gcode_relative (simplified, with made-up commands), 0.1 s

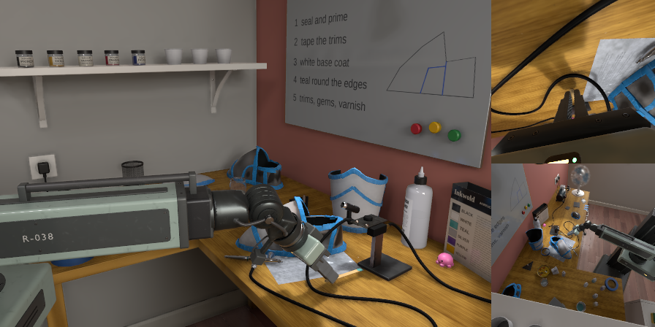R 169 -697 30, 25 -61 -75, 93 37 0, 8. Camera -580 -437 496, 96 -10 -26, -11 -99 -1

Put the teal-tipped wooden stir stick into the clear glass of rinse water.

G91 G1 X0.0 Y0.3 Z12.7 A0.0 B0.0 C0.0 S0.5
